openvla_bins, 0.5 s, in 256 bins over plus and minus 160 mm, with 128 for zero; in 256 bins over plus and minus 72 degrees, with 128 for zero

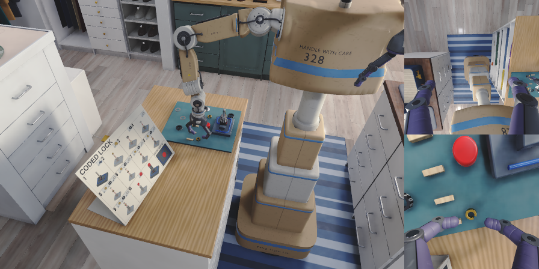R -18 8 1447, 0 71 71, 86 36 -37, 40, tips 0 -28 130, 0 28 131. L 493 -130 760, 0 72 70, -98 -15 16, 126, tips 0 75 146, 0 -74 147. Base. Camera 1062, -1 -71 -70

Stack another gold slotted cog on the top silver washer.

128 144 143 128 128 127 47 128 134 128 128 120 128 128 128 128 128 128 128 255 128 128 128 128 128 128 128 128 128
